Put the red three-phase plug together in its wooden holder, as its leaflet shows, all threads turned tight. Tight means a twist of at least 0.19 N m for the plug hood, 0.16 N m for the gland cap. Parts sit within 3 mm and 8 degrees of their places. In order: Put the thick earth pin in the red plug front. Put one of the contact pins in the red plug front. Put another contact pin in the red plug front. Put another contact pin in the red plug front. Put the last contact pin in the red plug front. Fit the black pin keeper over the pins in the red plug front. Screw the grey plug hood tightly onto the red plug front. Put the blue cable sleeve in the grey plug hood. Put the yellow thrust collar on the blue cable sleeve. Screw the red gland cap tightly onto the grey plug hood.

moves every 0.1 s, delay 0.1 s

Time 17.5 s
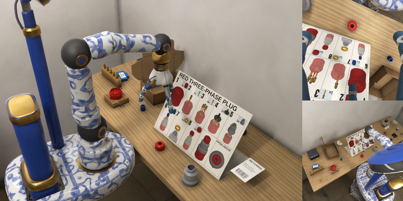C536 R507714542500600500453500588142t500418647i571541647m429541647e441638497

hold
R497502505t500506500i495497500m505497500
R492505512500502500500t500512500i490494500m510494500
R485510522500503500500t500511500i490494500m510494500
R479514531500504500500t500509499i491495499m509495499
R475516538500505500500t500506500i491495500m509495500
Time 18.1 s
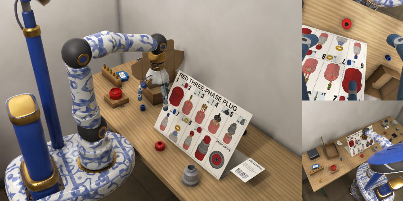C536 R502717549500600500456500590124t500430647i561535647m439535647e441638498

R473518542501506500500t500505500i490495500m510495500
R472519543501506500500t500506500i490494500m510494500
R471519543501505500500t500507500i490494500m510494500
R473518541501505500500t500508500i490494500m510494500
R476516537501505501500t500508500i490494500m510494500
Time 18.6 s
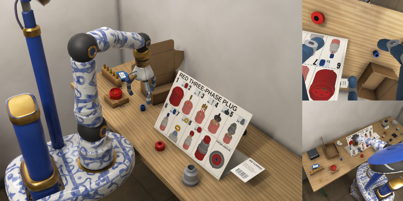C536 R486727571501600499465501594096t500439647i547527647m453527647e444637507

R480513529501504501500t500508500i490494500m510494500
R486509521501503500500t500508500i490494500m510494500
R493505512t500509500i489494500m511494500
Rt500510500i489494500m511494500
R500500500t500512500i489494500m511494500
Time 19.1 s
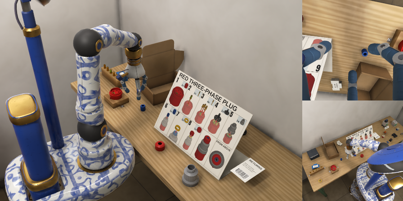C536 R478733583500600499471501596065t500452647i532518647m468518647e447638516

Rt500512500i489494500m511494500
Rt500512500i495497500m505497500
Rt500513500i495497500m505497500
Rt500513500i497498500m503498500 B500501500
Rt500503499i494496498m506496498 B498506500
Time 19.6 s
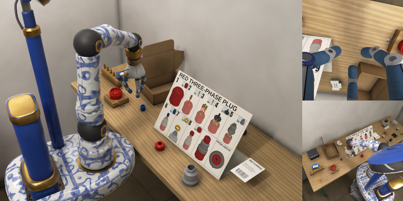C536 R478733583500600500471500596036t500471647i521512647m479512647e447638516

Rt500512495i482489491m518489491 B497513500
Rt500502499i498499499m502499499 B495519500
Rt500511497i490495495m510495495 B494524500
Rt500496502i509505504m491505504 B492529500
Rt500498502 B491534499
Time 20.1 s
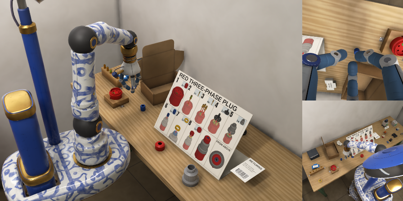C536 R472733590500600500471500596012t500482644i510506643m490506643e441638522

R499500501 B490537499
B490539500
B489541500
B489542500
B489541500
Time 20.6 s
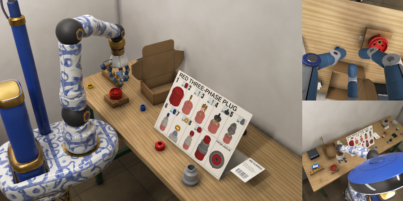C536 R457733606500600500471500596026t500478647i518510646m482510646e427638537

B490539500
B491536499
B492533499
B492529500
B493524500
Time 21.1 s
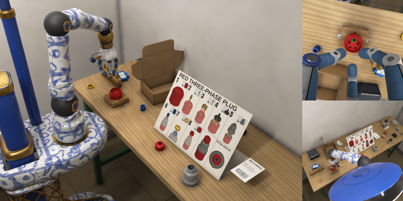C536 R443733622500600500471500596027t500478647i518510646m482510646e412638554

B495518500
B497511500
B499505500
hold
hold
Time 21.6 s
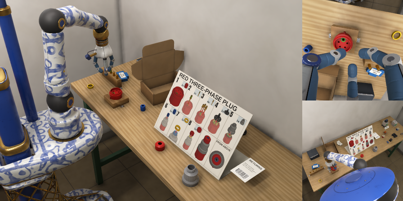C536 R438733627500600500471500596027t500478647i518510646m482510646e406638560

hold
R499503511500501500500
R499506523500502500500
R499510537500504500500
R498513548500505500500
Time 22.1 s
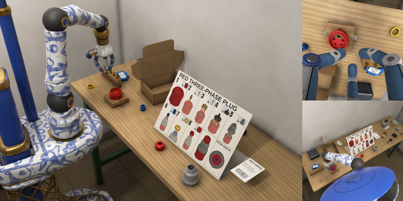C536 R438735634500600500473500596027t500478647i518510646m482510646e408639565

R498515555501505500500
R497516557501506500500
R497515553501506500500
R498513549501505499500
R499510537501504499500
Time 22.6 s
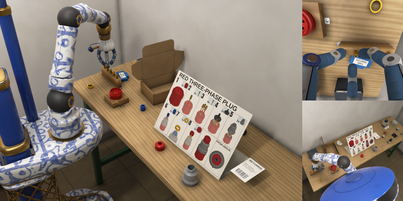C536 R435743663500600499484501599027t500478647i518510646m482510646e415648590

R499506524
R499502511502501500500
R500501503
hold
R500499500500500500500
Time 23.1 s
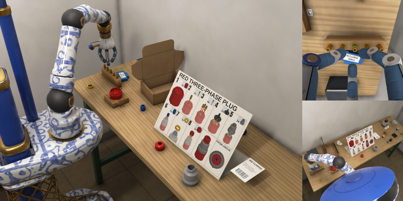C536 R435745672500600500487500599027t500478647i518510646m482510646e416654599

hold
hold
R503509504
R505518507500501500500
R504526507
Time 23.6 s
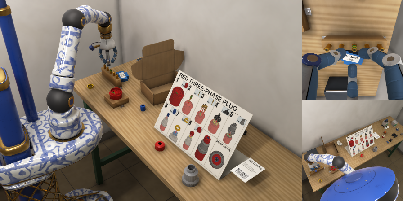C536 R435748674500600500487500599027t500478647i518510646m482510646e416655600

R503528504
R501524502
R500518500
R500509499
hold
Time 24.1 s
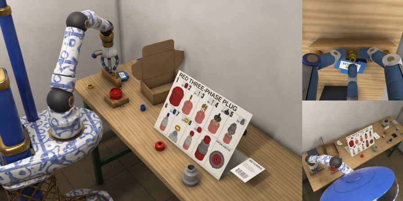C536 R436760675500600500488500599027t500478647i518510646m482510646e418660606

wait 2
Rt500505500i496498500m504498500
hold
R500500500t500505500
Rt500505500i496498500m504498500
Rt500505500i496498500m504498500
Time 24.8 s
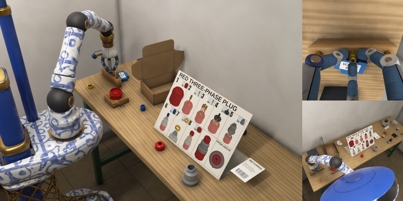C536 R436760675500600500488500599019t500483647i515509646m485509646e418660606

Rt500505500i496498500m504498500
Rt500505500i496498500m504498500
Rt500505500i496498500m504498500
Rt500502498i497498498m503498498
Rt500506496i492495495m508495495
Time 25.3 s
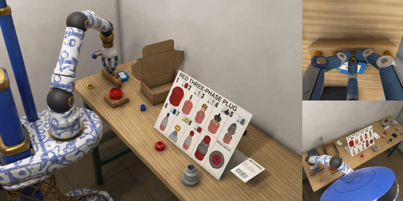C536 R436760675500600500488500599009t500489647i511507647m489507647e418660606

Rt500510494i487492492m513492492
Ri487493492m513493492
R500494500t500510495
R500484500
R500473500
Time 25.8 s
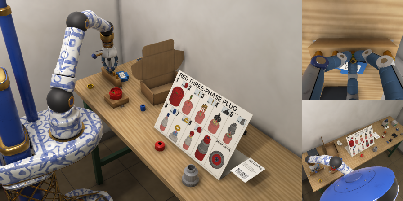C536 R436759675500600500488500599007t500490646i510506646m490506646e418660606

R500463500
R501461494
R502463484
R503474472
R504488460
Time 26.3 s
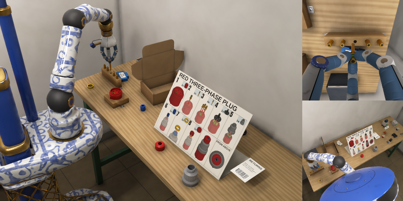C536 R437741672500600500488500599007t500490646i510506646m490506646e417653598

R505497453
R505500451
R505500453
R504499455
R504499462
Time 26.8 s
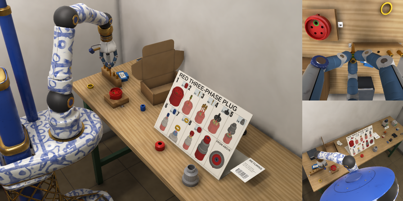C536 R440738648500600501488499599007t500490646i510506646m490506646e413643578

R503500472
R502500484
R501500494
hold
hold
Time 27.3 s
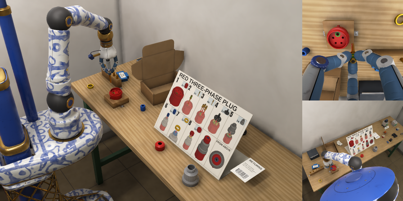C536 R442738635500600500488500599007t500490646i510506646m490506646e411640569

hold
R502499491
R505500482
R508501476
R508504475
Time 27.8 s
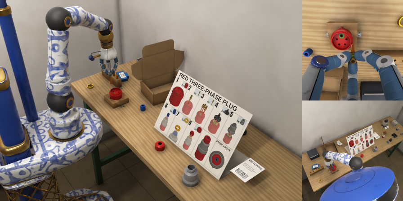C536 R443738631500600500488500599007t500490646i510506646m490506646e410639567

R505511483
R502518493
R501517499
R500512500
R500509500
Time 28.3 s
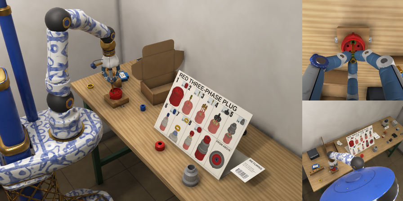C536 R445745624500600500488500599007t500490646i510506646m490506646e410639565

R500508500
R500505500
hold
hold
hold
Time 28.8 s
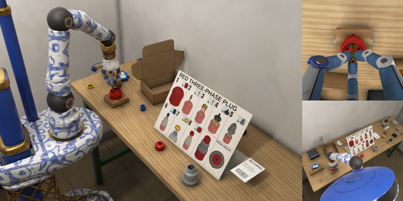C536 R445749624500600500488500599007t500490646i510506646m490506646e411639567

R500507500
R500515500
R500518500
R500519499
R500515499
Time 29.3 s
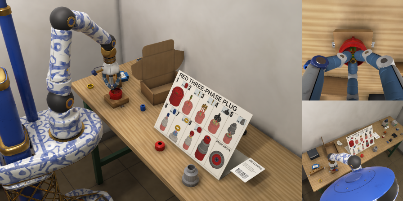C536 R445755624500600500488500599007t500490646i510506646m490506646e413640570

R500511500
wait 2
R500501500
hold
Rt500507497i490495495m509494495
R500501500500501500500t500502499i496498498m503498498
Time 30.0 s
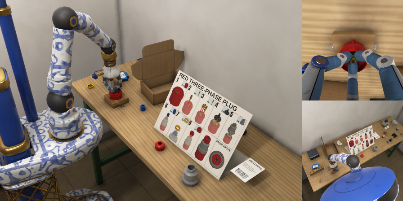C536 R445759624500600500488500599007t500490646i510506646m490506646e415641573

Rt500499500i501500500m499500500
Rt500498500i501500500m499501500
R500499500500501500500t500498500i502501500m499501500
R499491500500500500500t500497500i502501500m499501499
R500481501t500494500i505502500m496502500
